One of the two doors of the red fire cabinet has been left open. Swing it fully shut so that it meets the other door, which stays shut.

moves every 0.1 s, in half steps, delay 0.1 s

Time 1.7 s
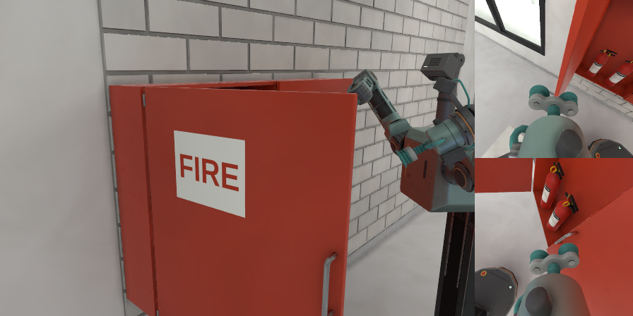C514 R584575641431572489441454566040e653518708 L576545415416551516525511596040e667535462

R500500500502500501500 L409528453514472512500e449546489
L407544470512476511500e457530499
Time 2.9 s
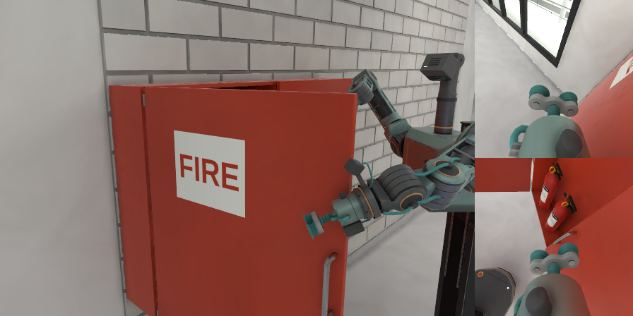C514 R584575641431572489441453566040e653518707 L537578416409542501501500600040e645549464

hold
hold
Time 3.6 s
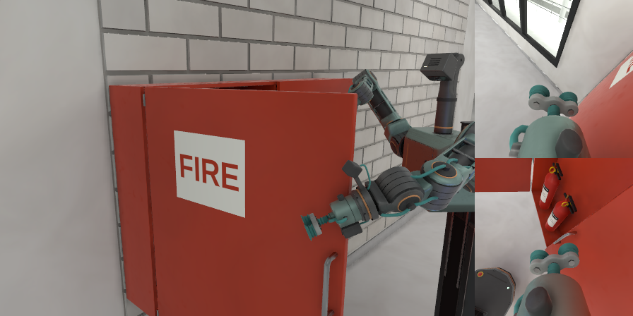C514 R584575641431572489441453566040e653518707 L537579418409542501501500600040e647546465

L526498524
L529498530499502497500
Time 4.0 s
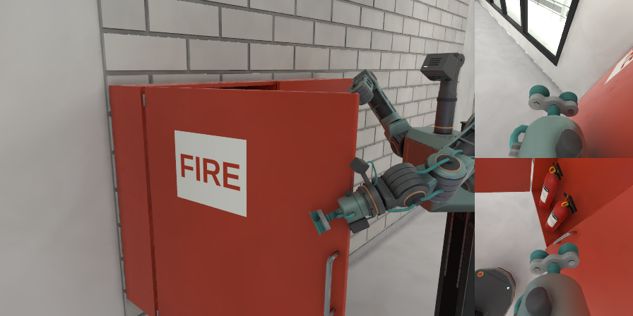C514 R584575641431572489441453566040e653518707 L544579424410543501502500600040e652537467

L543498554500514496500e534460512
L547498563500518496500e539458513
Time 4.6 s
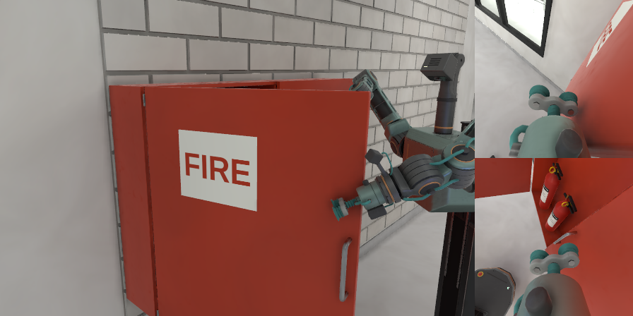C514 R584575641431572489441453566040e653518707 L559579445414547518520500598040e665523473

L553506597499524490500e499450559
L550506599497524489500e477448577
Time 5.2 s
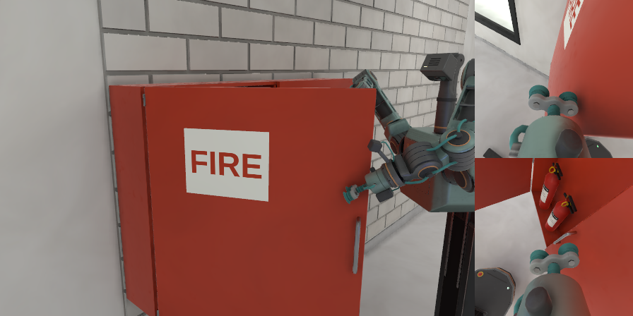C514 R584575641431572490441453566040e653518707 L574581477425557535543501590040e658508497

L520512612497520489500e481478574
L512512613496520491500e487480568
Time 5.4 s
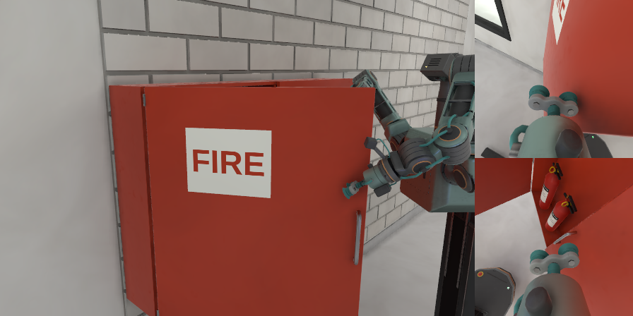C514 R584575641431572489441453566040e653518707 L576582489430560539549500587040e656505506

L507510614495520493500e487484568
L499510612497518494500e487490568
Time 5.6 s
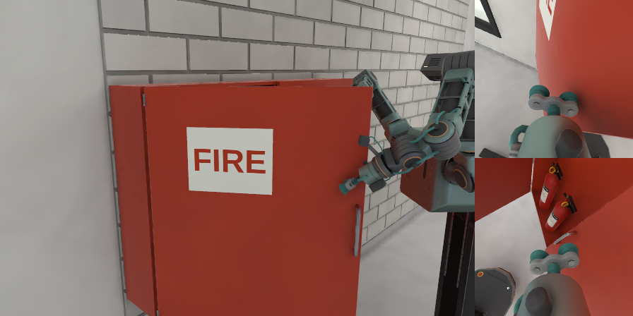C514 R584575641431572489441453566040e653518707 L577583501434562543555500584040e655503513

L496510613497518494500e486494570
L494510612497516494500e487496573
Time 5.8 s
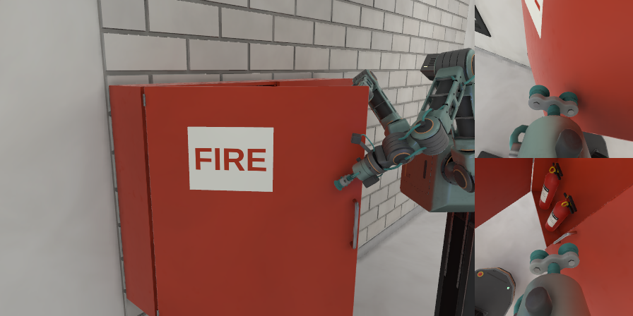C514 R584575641431572490441453566040e653518707 L576584513438564546560500580040e654503521

L494508612497512496500
L498508609497508496500
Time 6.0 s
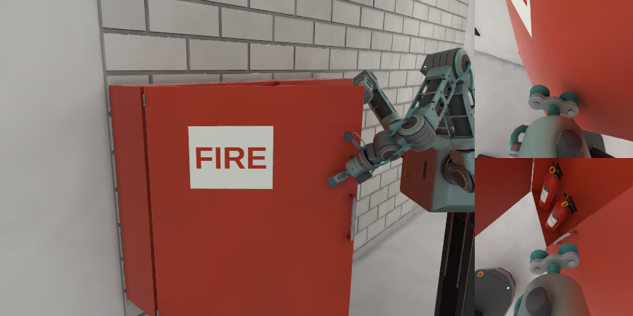C514 R584575641431572490441453566040e653518707 L575585525442566548563500577040e653502529

L499506607497506496500
L501506608
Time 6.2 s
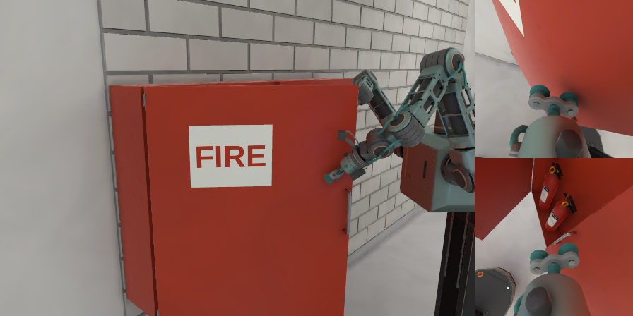C514 R584575641431572489441453566040e653518707 L575586536444567548565500576040e653502537

L503506609499502497500
L501506608e524500564
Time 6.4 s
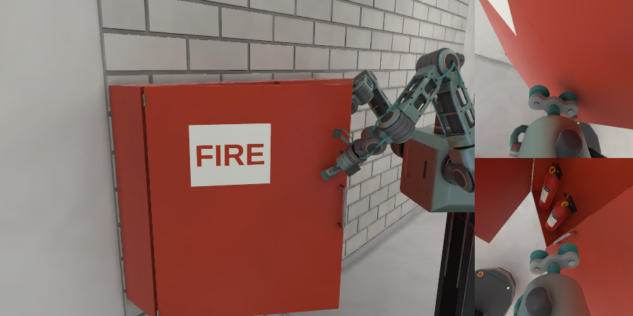C514 R584575641431572490441453566040e653518707 L575587548445568548566500575040e655502546

L498504609e529494535
L493502611500502500500e525492509
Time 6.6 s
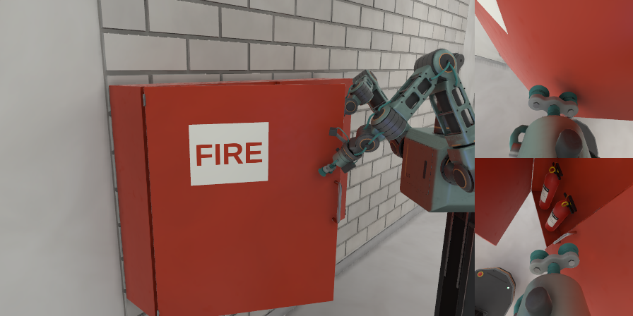C514 R584575641431572489441453566040e653518707 L575587560445568549566499575040e657502550

L485498604501504503500e512494495
L477498602503504504500e494498485
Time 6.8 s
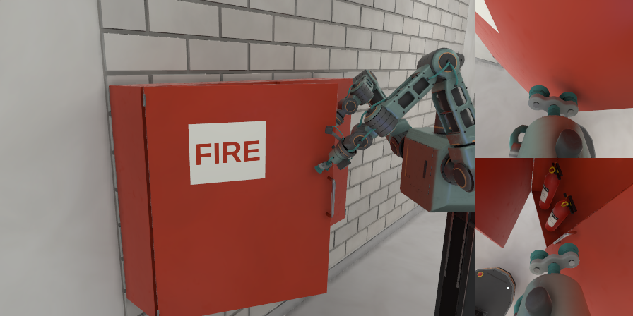C514 R584575641431572489441453566040e653518707 L574587572445568549567500574040e659501550

L469498595503502504500e481502480
L465500591503502504500e468508475
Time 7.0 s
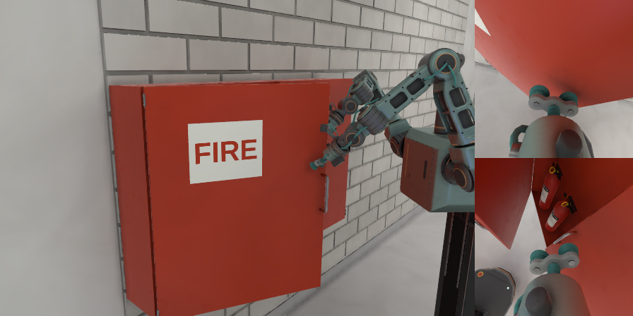C514 R584575641431571489441453566040e653518707 L571587582445567550567500574040e657502548

L464500585504502505500e459514475
L462498580e453520481
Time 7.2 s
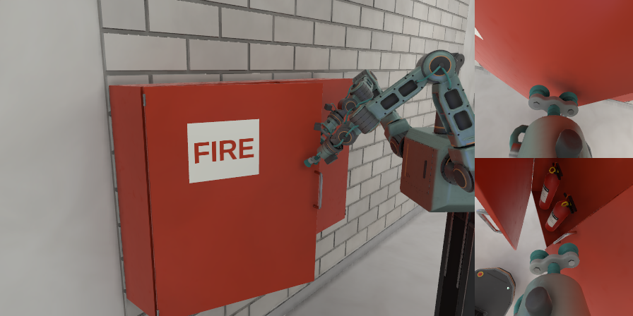C514 R584575641431572489441453566040e653518707 L567587592445565552568500573040e653503546

L460498571503500504500e451524486
L459498569504500505500e449528489
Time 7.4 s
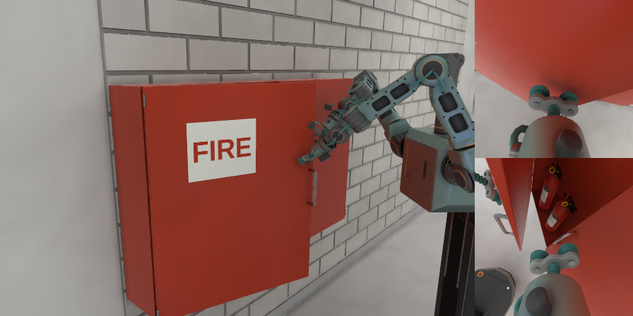C514 R584575641431572489441453566040e653518707 L562587600444564552568500573040e647506544

L459500564504500505500e447530493
L459500560503500504500e444534494
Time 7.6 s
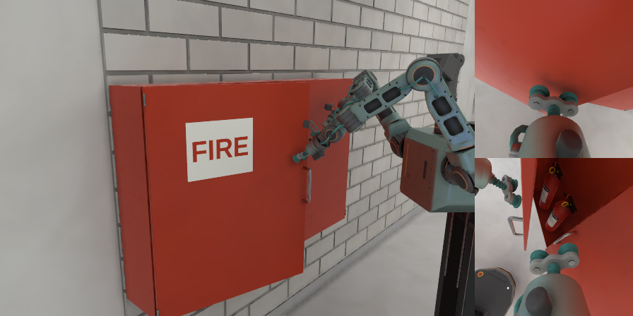C514 R584575641431572489441453566040e653518707 L558587607443563553568500573040e642509543

L460500555503500504500e446536495
L462500552504500505500e452538500
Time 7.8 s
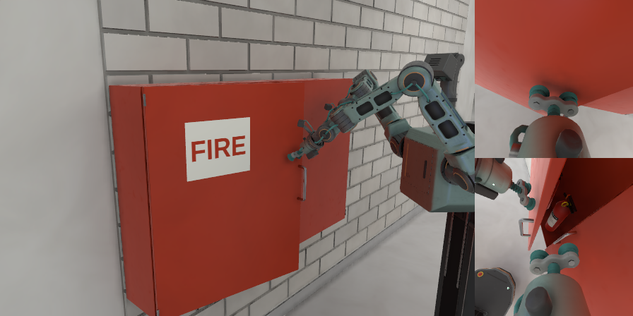C514 R584575641431572489441453566040e653518707 L554587613443562554568500573040e636513543

L461498549e462534515
L464498544503500504500e467532518
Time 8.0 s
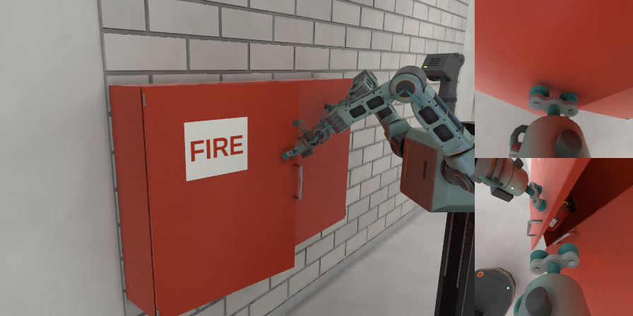C514 R584575641431572489441453566040e653518707 L549587618442561554568500573040e632516544

L467500543e465534513
L468502537503500502500e464536507
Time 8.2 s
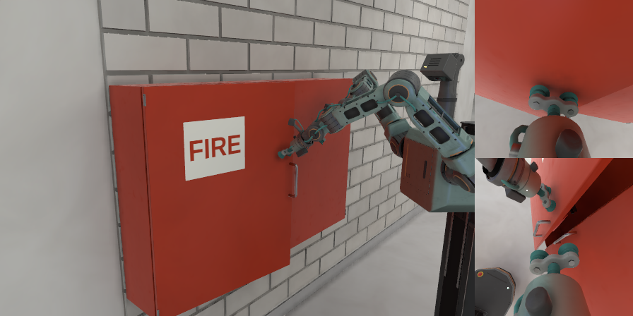C514 R584575641431572489441453566040e653518707 L546587623441560555568500573040e628520546

L468500532503500502500e468534507
L472498530503500504500e474530513
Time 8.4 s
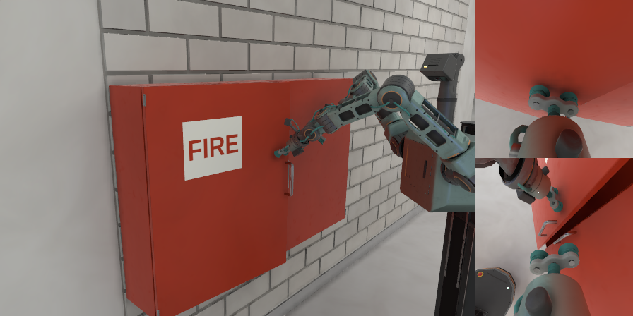C514 R584575641431572489441453566040e653518707 L542587626441559556569500573040e624524547

L474498529e477530512
L476500526e477530508
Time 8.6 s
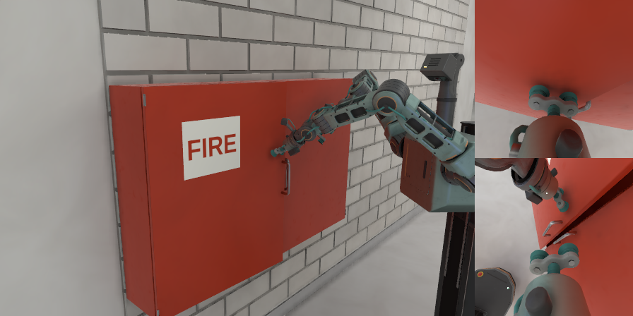C514 R584575641431572489441453566040e653518707 L539587629441558556569500573040e622527548

L478500522503500502500
L480500519
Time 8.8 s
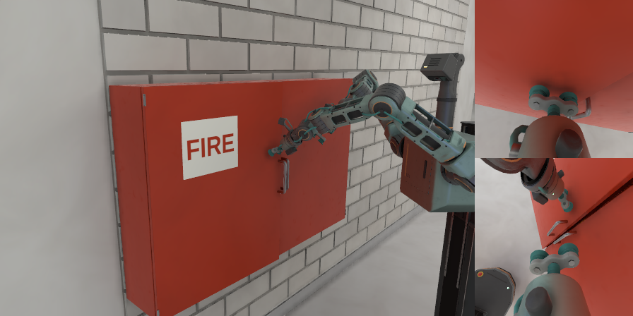C514 R584575641431572489441453566040e653518707 L537587632441557556569500573040e620530549

L483500513501500503500e488520509
L486498513e488520505
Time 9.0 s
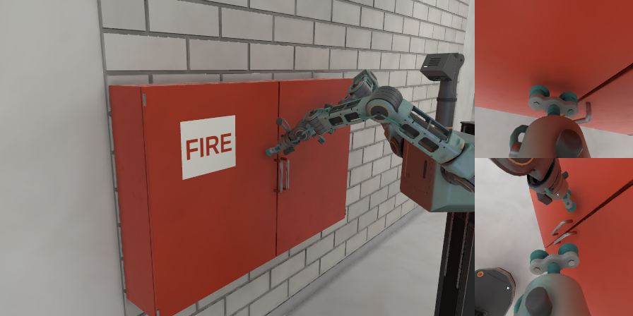C514 R584575641431572489441453566040e653518707 L535587634440557557569500573040e619532550

L490500510e489518503
L494500506e494508503
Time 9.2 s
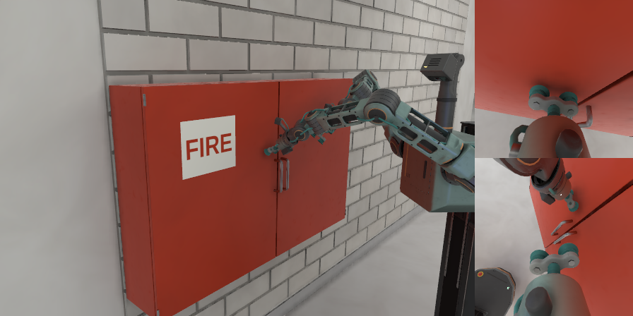C514 R584575641431572489441453566040e653518707 L534587635440557557569500573040e617534551

Le497502501
hold
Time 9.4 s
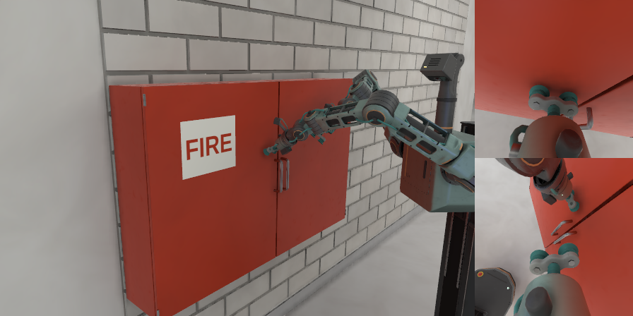C514 R584575641431572489441453566040e653518707 L533587635440556557569500573040e617534551

hold
L518498485
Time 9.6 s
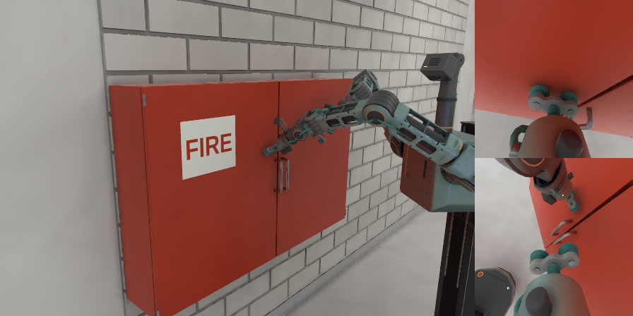C514 R584575641431572489441453566040e653518707 L534587635440556557569500573040e617534551

L536498465
L555498446
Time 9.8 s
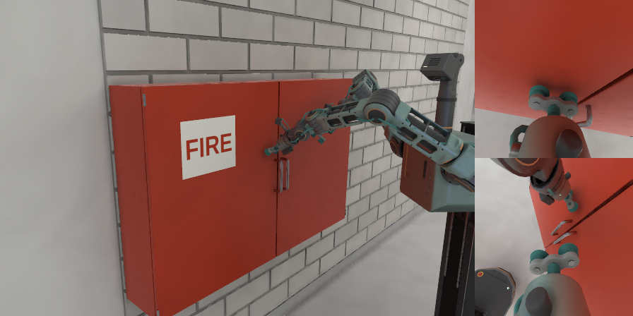C514 R584575641431572489441453566040e653518707 L537587632440556557569500573040e618531547

L567498434
L571500432
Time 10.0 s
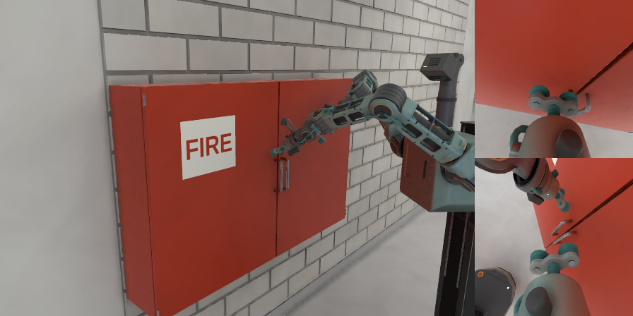C514 R584575641431572489441453566040e653518707 L544587625440556557568500573040e621526539

L564500440e534462439
L549500454e529472457
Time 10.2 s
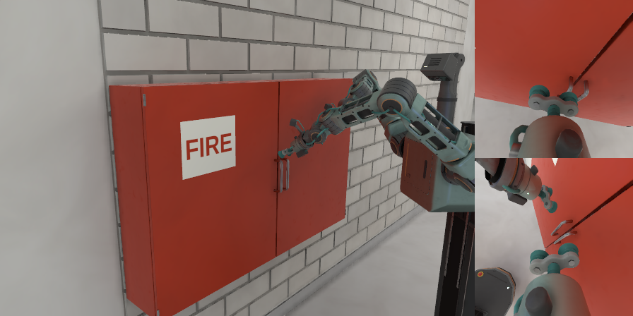C514 R584575641431572489441453566040e653518707 L551587619439556557568500573040e624522533

L533500470
L517500487
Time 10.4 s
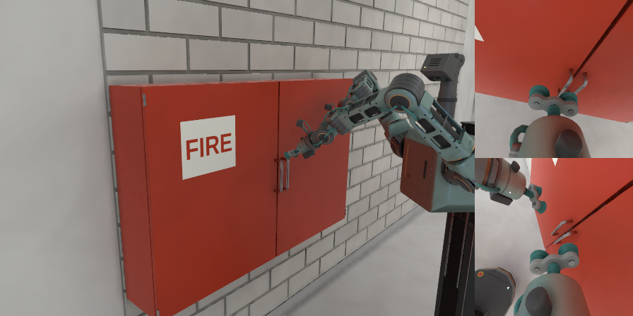C514 R584575641431572489441453566040e653518707 L555587615440556557568500573040e627520529

L505500496
hold
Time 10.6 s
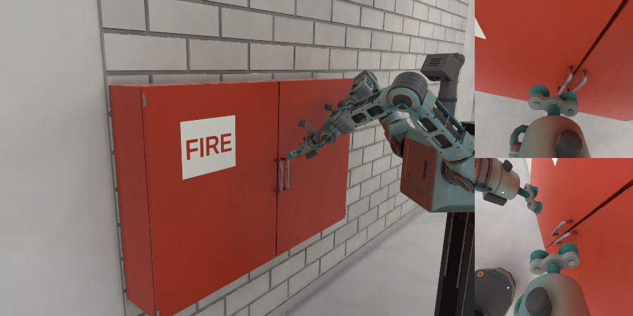C514 R584575641431572489441453566040e653518707 L555587615440556557568500573040e627520528

hold
hold
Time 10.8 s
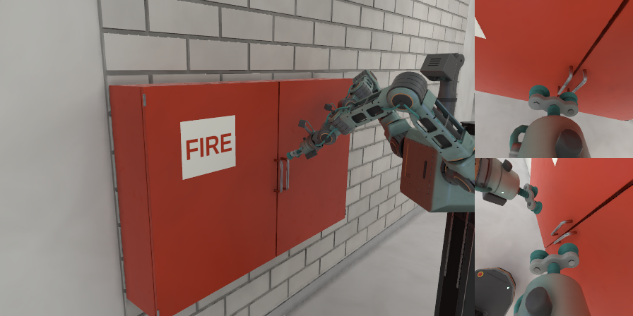C514 R584575641431572489441453566040e653518707 L555587615440556557568500573040e627520529

hold
hold
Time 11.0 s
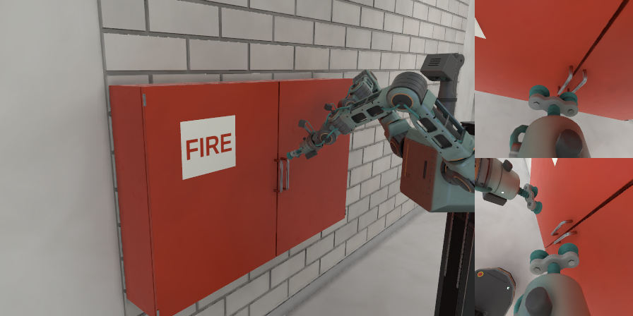C514 R584575641431572489441453566040e653518707 L555587615440556557568500573040e627520529

hold
hold
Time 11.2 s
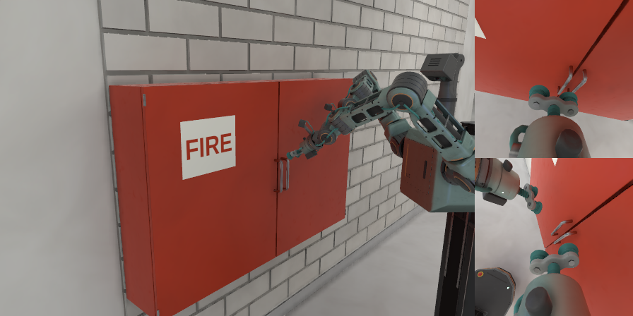C514 R584575641431572489441453566040e653518707 L555587615440556557568500573040e627520529

hold
hold
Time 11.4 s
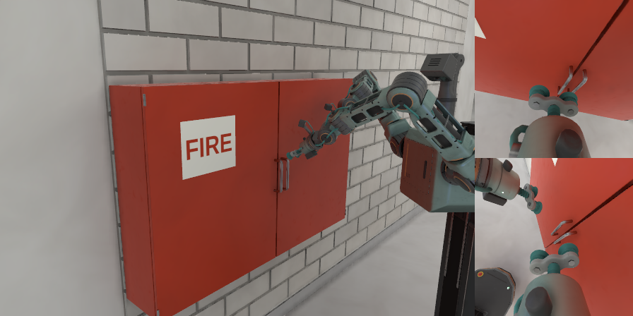C514 R584575641431572489441453566040e653518707 L555587615440556557568500573040e627520529

done
